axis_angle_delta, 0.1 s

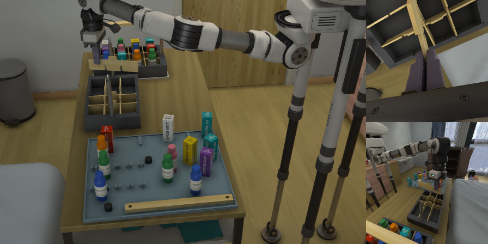R 874 -171 201, -1 1 -100, 23 97 0, 3. Base. Camera 747 1297 959, -10 -81 -58, -99 12 0

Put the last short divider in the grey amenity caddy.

position: 0.7 -3.9 -4.0; rotation: -0.01 -0.04 1.00 8.0; gripper: 0.0
base: 0.0 0.0 0.0
